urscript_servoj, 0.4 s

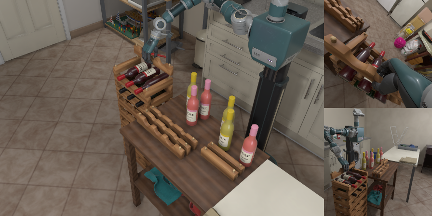R joints 65 110 -96 93 116 -36 -35, 299 -592 144, -16 -1 -99, 99 5 -16, 17, tips 17 33 125, 23 66 125, 4 65 125, -13 69 121, -28 71 109. Torso joints 730. Base. Camera 1253 636 1146, -48 -57 -67, -76 65 -1
servoj([1.1385, 1.9230, -1.6724, 1.6205, 2.0173, -0.6232, -0.6058])
rq_move(210)
set_thumb([0.017, 0.033, 0.125])
set_index([0.023, 0.066, 0.125])
set_middle([0.004, 0.065, 0.125])
set_ring([-0.013, 0.069, 0.121])
set_little([-0.028, 0.071, 0.109])
set_torso([0.730])
set_base([0.000, 0.000, 0.0000])

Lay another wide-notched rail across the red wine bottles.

servoj([1.1374, 1.9207, -1.6795, 1.6179, 2.0182, -0.6169, -0.6095])
rq_move(249)
set_thumb([0.018, 0.055, 0.117])
set_index([0.022, 0.055, 0.123])
set_middle([0.004, 0.056, 0.121])
set_base([0.000, 0.000, 0.0003])
